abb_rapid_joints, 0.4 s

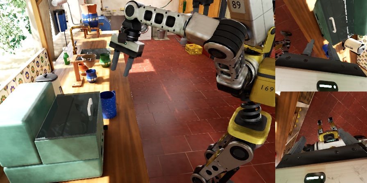R joints 160 -2 -108 61 -19 109 -115, 276 45 513, 0 0 -100, 0 -100 0, 110. L joints 4 133 4 88 -60 85 -79, 385 494 388, 22 22 -95, 96 15 25, 45. Torso joints 436. Camera -67 966 657, 54 -69 -48, -79 -61 -2
T_ROB_R: MoveAbsJ [160.2,-2.2,-107.7,61.0,-19.4,109.5,-115.3], vmax, fine, tool0;
T_ROB_R: g_MoveTo 110.0;
T_ROB_L: MoveAbsJ [3.8,132.9,3.7,88.0,-59.8,85.4,-79.1], vmax, fine, tool0;
T_ROB_L: g_MoveTo 44.6;
Set_torso [436.4];

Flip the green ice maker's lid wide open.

T_ROB_R: MoveAbsJ [160.2,-2.2,-107.7,61.0,-19.3,109.5,-115.2], vmax, fine, tool0;
T_ROB_L: MoveAbsJ [-7.9,131.3,1.0,79.9,-62.9,71.6,-58.2], vmax, fine, tool0;
